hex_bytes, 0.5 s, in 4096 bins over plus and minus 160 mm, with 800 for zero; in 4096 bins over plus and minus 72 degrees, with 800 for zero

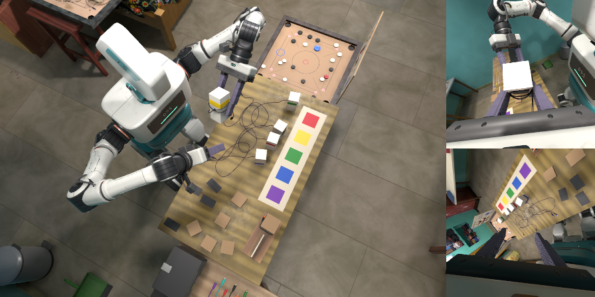R -113 1014 337, 41 79 46, -86 50 -9, 80. L -67 931 460, -36 60 -72, -78 23 59, 52. Base. Camera 1416, -7 95 32, 100 7 0

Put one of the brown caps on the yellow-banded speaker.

B4C97DB7974798D66C5F94067FF9CF815606871ABA800800800
